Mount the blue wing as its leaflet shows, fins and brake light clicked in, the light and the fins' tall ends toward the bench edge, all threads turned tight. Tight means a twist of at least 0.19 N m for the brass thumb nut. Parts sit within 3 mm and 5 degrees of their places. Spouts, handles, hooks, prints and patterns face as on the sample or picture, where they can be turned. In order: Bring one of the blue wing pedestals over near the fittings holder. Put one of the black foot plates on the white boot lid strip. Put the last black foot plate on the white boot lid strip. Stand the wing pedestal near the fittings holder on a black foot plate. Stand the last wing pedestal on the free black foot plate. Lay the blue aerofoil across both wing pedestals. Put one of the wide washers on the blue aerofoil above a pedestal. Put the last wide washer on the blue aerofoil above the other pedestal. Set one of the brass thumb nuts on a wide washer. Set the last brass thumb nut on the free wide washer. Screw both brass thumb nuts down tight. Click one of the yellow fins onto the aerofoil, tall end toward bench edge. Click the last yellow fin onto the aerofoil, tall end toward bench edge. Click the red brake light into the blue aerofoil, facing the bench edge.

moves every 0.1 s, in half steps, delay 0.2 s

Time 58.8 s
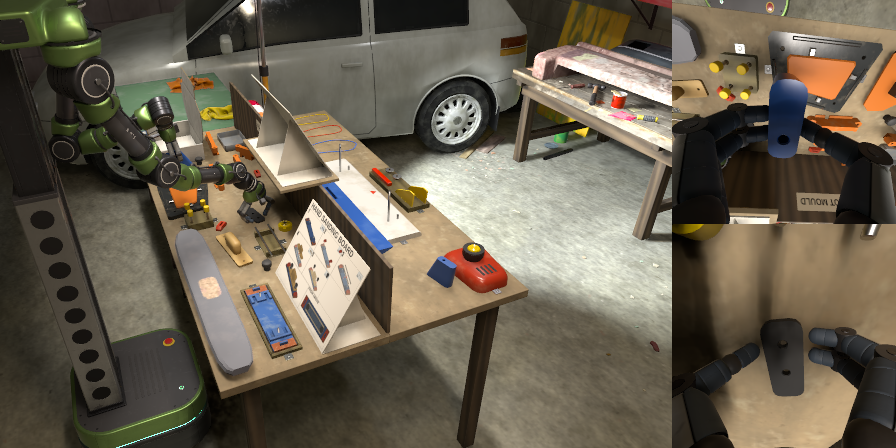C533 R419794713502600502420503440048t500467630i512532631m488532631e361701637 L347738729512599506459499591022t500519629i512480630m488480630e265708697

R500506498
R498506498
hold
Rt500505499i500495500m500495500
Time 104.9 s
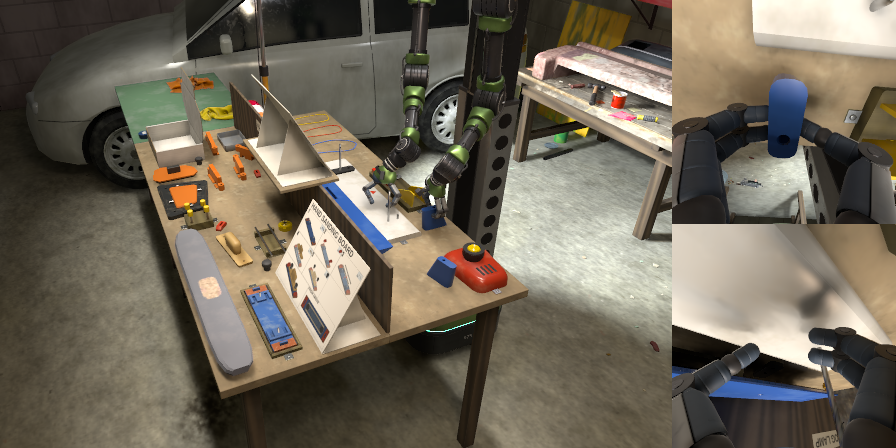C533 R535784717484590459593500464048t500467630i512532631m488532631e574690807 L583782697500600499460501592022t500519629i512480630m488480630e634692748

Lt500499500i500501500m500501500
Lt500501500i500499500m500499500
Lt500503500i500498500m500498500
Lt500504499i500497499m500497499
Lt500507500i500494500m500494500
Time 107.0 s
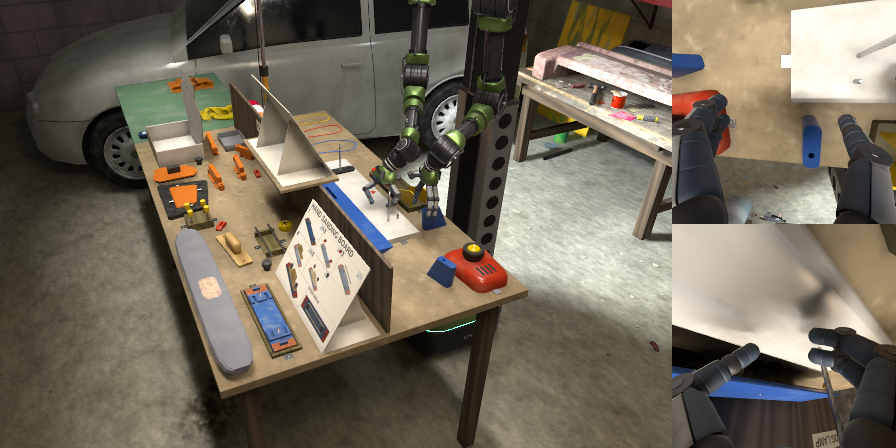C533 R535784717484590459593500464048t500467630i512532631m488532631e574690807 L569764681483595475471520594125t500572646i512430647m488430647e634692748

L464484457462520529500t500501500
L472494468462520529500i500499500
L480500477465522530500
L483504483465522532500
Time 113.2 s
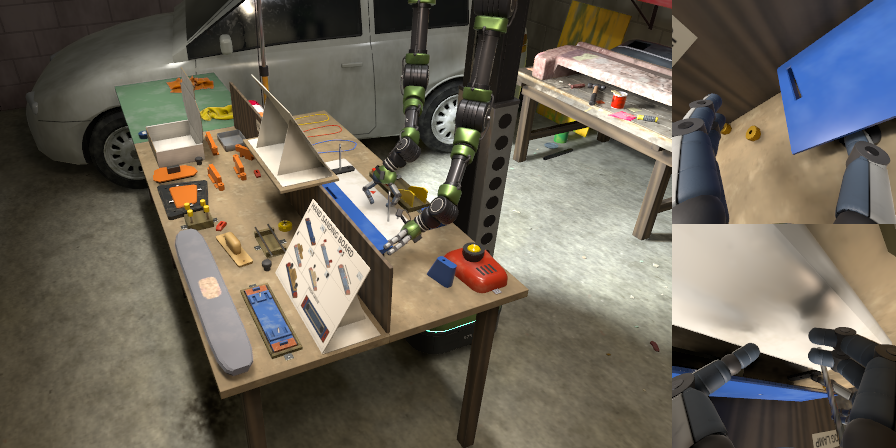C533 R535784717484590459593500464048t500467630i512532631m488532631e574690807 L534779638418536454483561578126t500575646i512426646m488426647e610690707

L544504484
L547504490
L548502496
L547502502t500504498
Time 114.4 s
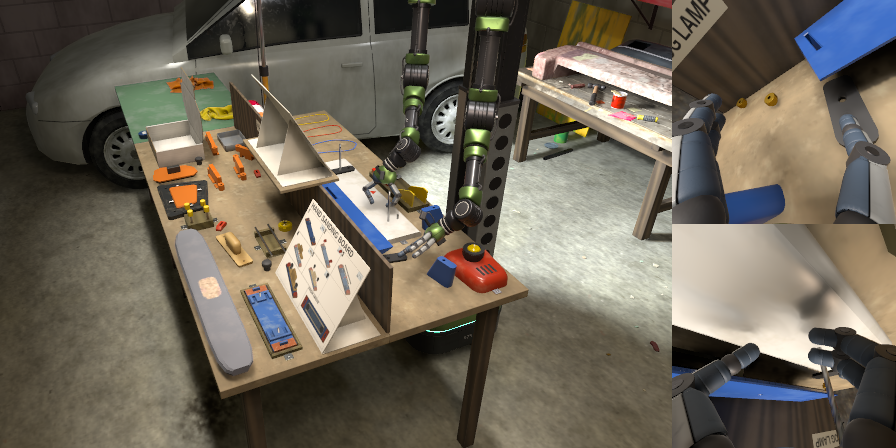C533 R535784717484590459593500464048t500467630i512532631m488532631e574690807 L554780635419535454483561577126t500573646i512426646m488426647e618691710

L548504518t500507497
L546504518t500508497
L546504518
L544504519
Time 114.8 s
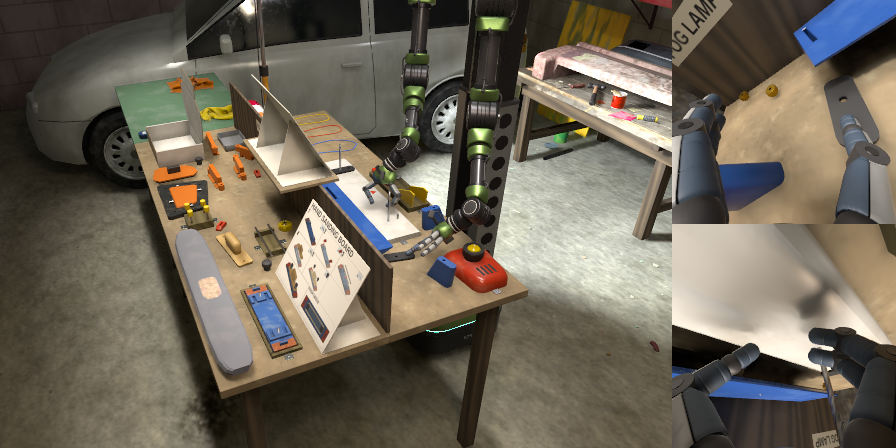C533 R535784717484590459593500464048t500467630i512532631m488532631e574690807 L561779637419535454483561577126t500574646i512426646m488426647e620692713

L533504515t500507496
L520504511
Lt500507496
hold
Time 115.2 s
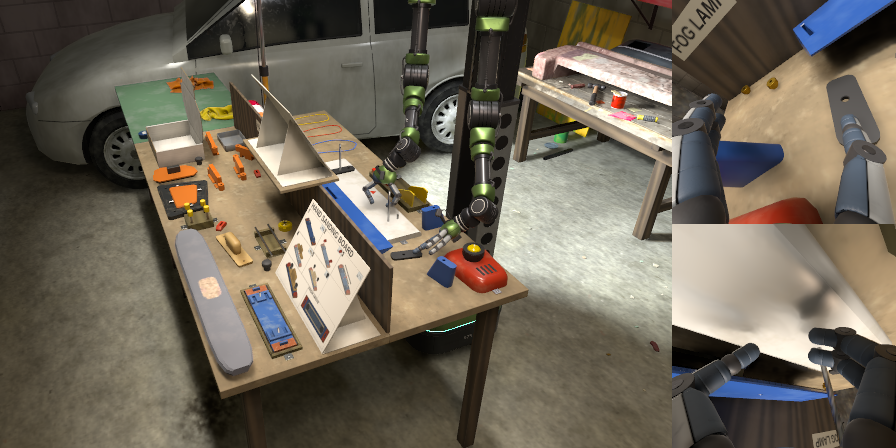C533 R535784717484590459593500464048t500467630i512532631m488532631e574690807 L567779639418535454483561577126t500575646i512426646m488426647e622693716

Lt500507497
hold
Lt500505498i500502500m500501500
R500492514502500500500 L501494506497502494500t500491500i500510500m500509500
R500482533504500499500 L499480508495504493500t500488500i500513500m500512500
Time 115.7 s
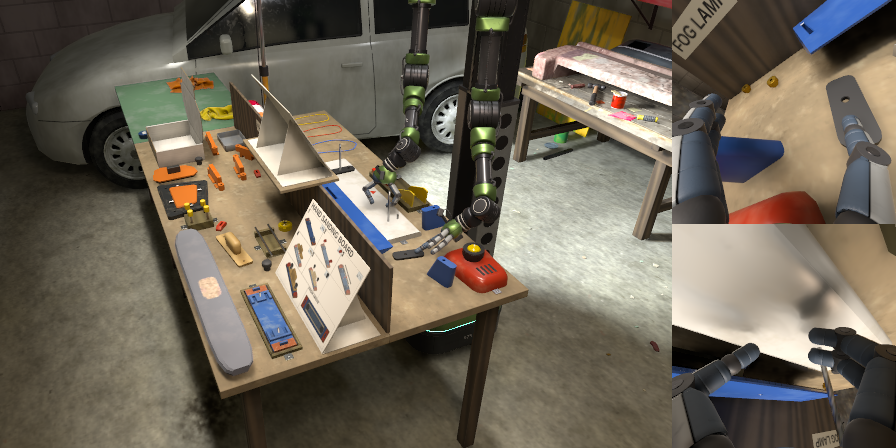C533 R535784717484590459593500464048t500467630i512532631m488532631e574690807 L568779639419535454483561577126t500575645i512426646m488426647e622693717

R496468560510502496500 L492464510489510484500t500488500i500512500m500511500
R492454585513504496500 L482454513483516474500t500488500i500511500m500510499
R490444605515504493500 L473452519478522465500t500488500i500512500m500511500
R490438615517504493500 L467452520473526460500t500488500i500512500m500511500
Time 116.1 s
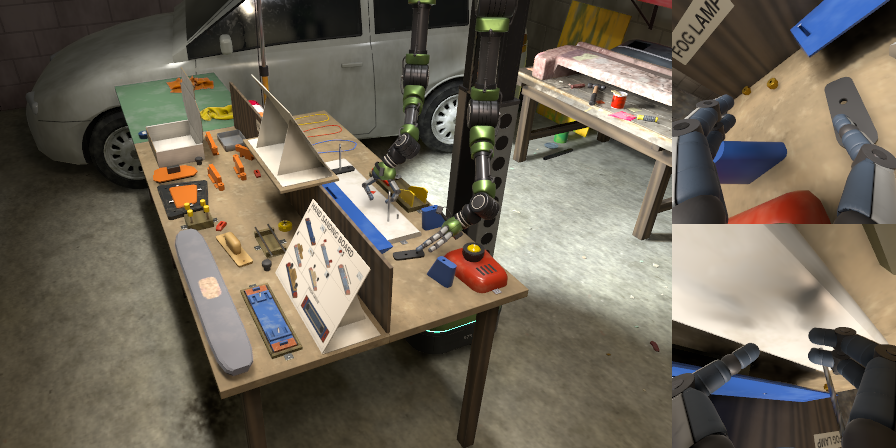C533 R535781722485591462593500463048t500467630i512532631m488532631e575692812 L567777640419538455488564576107t500563645i512440647m488439647e622694721

R488436620519504493500 L465452520468530459500t500488500i500512500m500512500
R488436620519504493500 L463454519463530462500t500488496i500512494m500511497
R488436620521504490500 L467460518465536463500t500488492i500512490m500511493
R489436622521504490500 L474470517470546467500t500487486i500512485m500512487
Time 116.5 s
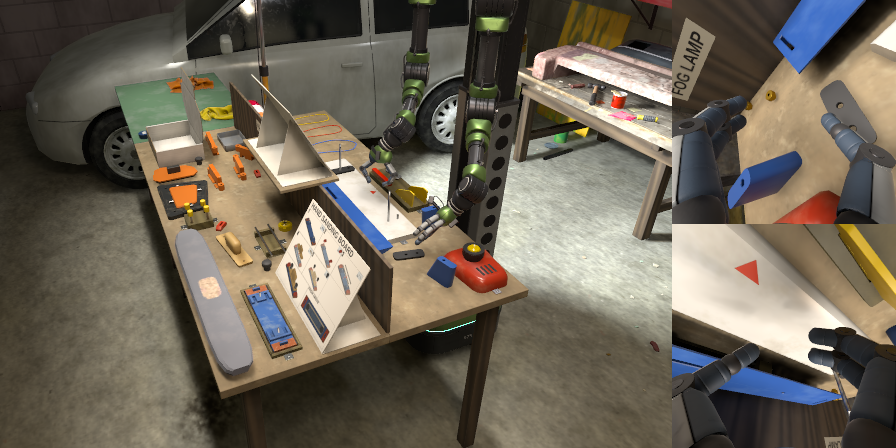C533 R533771741488595471592500461048t500467630i512532631m488532631e578694828 L562769643423549461514574566079t500549645i512453647m488452647e622694729

R491436621521504490500 L484484515482556469500t500494496i500500501m500502500
R491436621519504493500 L496500511492568467500t500494498i500503500m500505498
R491436621519504493500 L501512508500574465500t500498496i500501497m500503495
R488436620519504493500 L505520505504578463500t500496497i500505495m500505496
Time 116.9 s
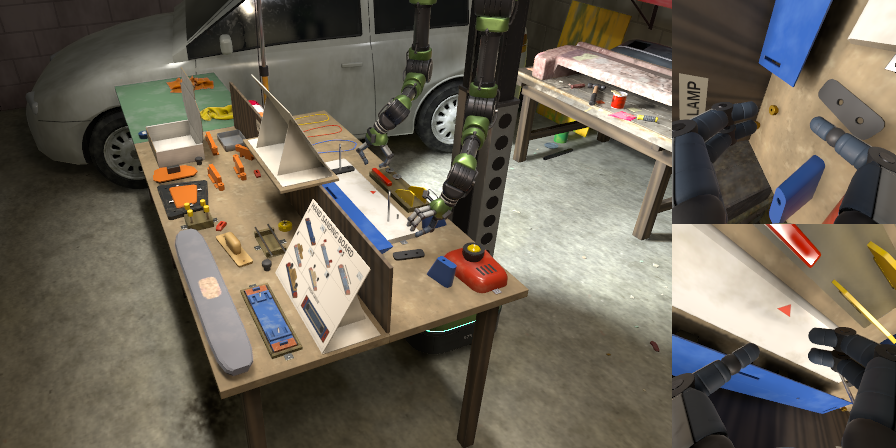C533 R531761760492598482591499459048t500467630i512532631m488532631e582694841 L558765646424558472543578546056t500536636i512464638m488462640e623694731

R488438618519506493500 L507522507503578461500t500493497i500506496m500505498
R489440614519504493500 L507522507499578460500t500501499i500498500m500499499
R491448601517504493500 L506522509495578460500t500498499i500501500m500501499
R494456582515504493500 L504522510489578461500t500503497i500499497m500500495
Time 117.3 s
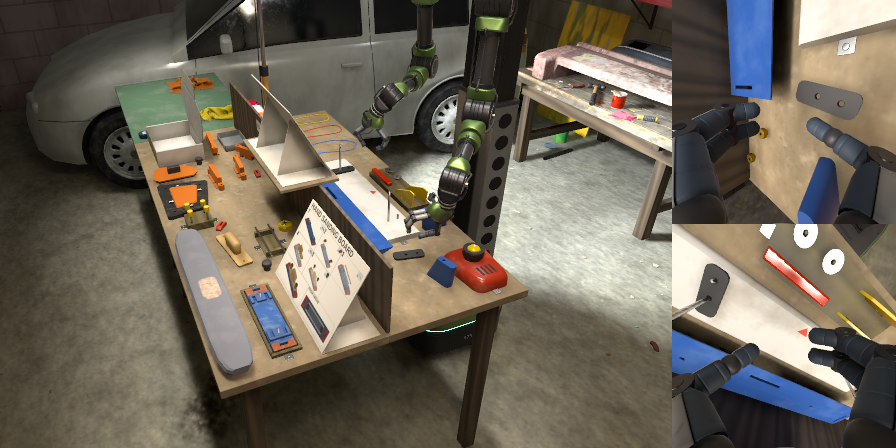C533 R529751779496600492590500457048t500467630i512532631m488532631e588692851 L559769648432573504572566521045t500531633i512469634m488468636e618693719

R498470557 L504522511485578462500t500500499i500501499m500499500
L504522511482578465500t500495498i500504498m500503500
R500494514 L504522511478578467500t500500499i500499500m500499500
L504522511474578470500t500496498i500502499m500503498
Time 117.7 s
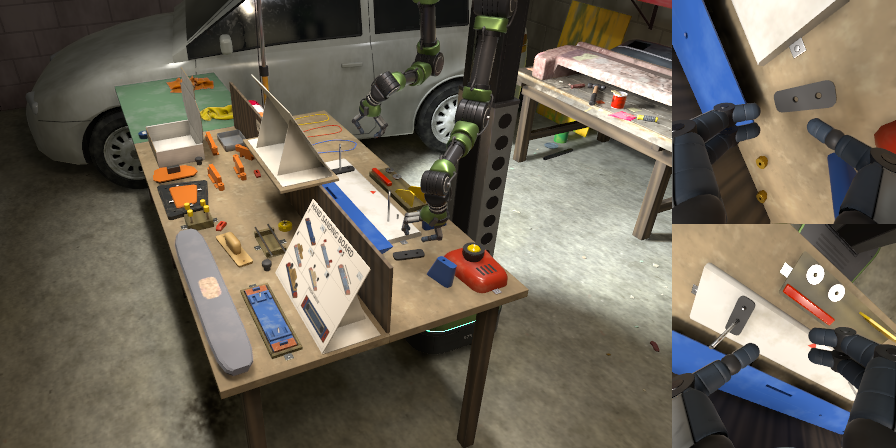C533 R528744792500600499590500455048t500467630i512532631m488532631e594691855 L560773649456587524586548483047t500532631i512469632m488468634e611691711

L504524513471578473500t500504499i500498498m500499496
L505524515469578475500m500499497
L507524517466578480500i500498499
L507524515463578484500
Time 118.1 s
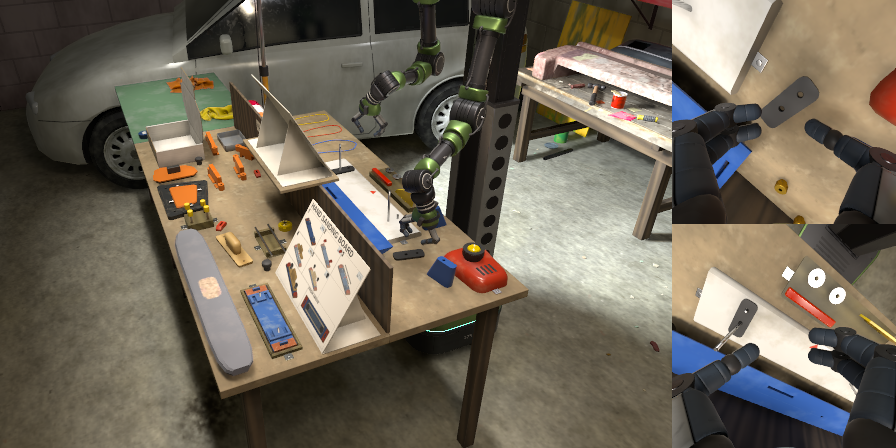C533 R528744793500600500589500455048t500467630i512532631m488532631e594690855 L561778651483595525576529442044t500531629i512470631m488470632e607690711

L507526517463576488500
L507528517462576492500
L507536515469562497500
L506548511478544500500
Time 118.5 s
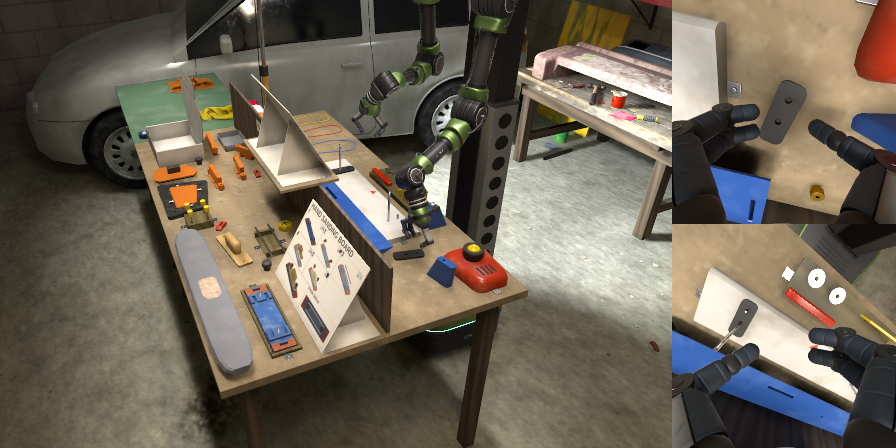C533 R528744793500600500589500455048t500467630i512532631m488532631e594690855 L562782653499600509545509411048t500533629i512468630m488468630e610692719

L503544506488526500500
L503530504494512501500
hold
hold
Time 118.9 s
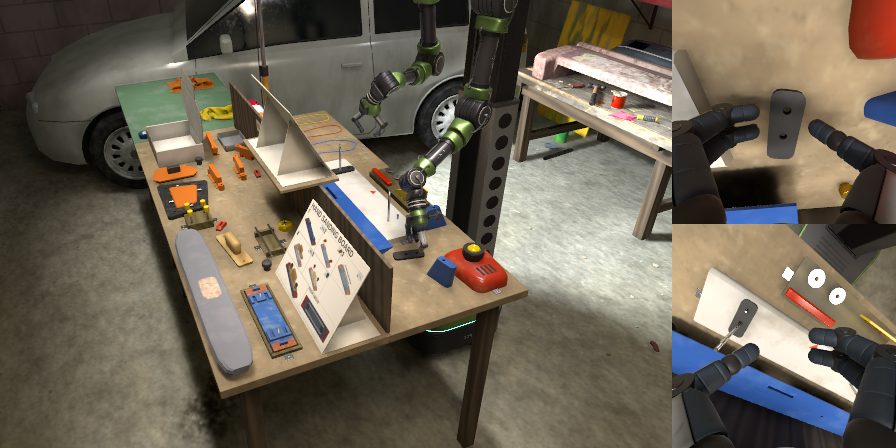C533 R528744793500600500589500455048t500467630i512532631m488532631e594690855 L563788654502600498523497403048t500533629i512468630m488468630e615694725

hold
hold
hold
L500500500
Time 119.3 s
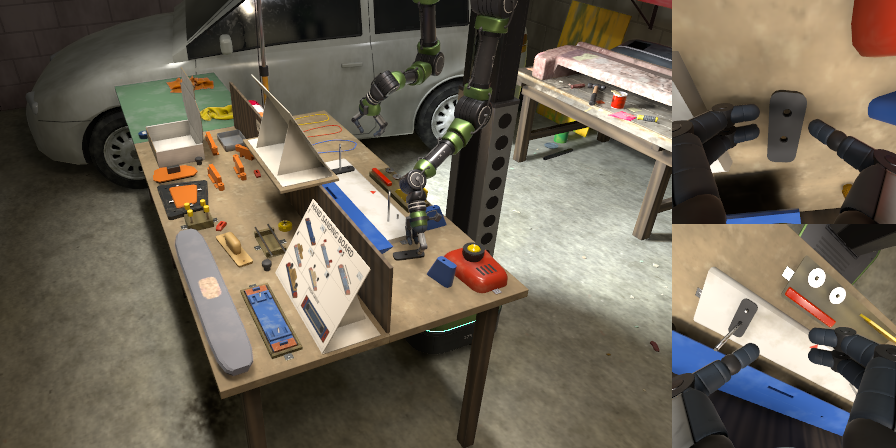C533 R528744793500600500589500455048t500467630i512532631m488532631e594690855 L563790654501600497521496402048t500533629i512468630m488468630e615694725

L502508498
L503518493500502500500
L503524495
L504526497
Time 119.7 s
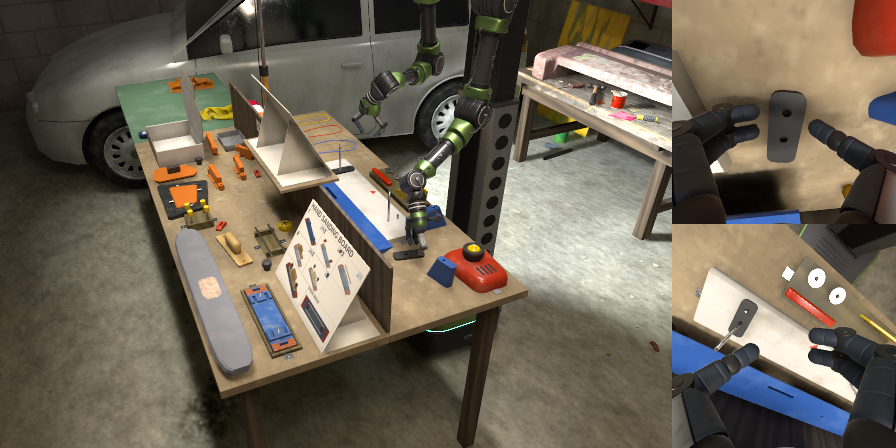C533 R528744793500600500589500455048t500467630i512532631m488532631e594690855 L563791654501600497521496402048t500533629i512468630m488468630e614693725

hold
hold
hold
L500500502
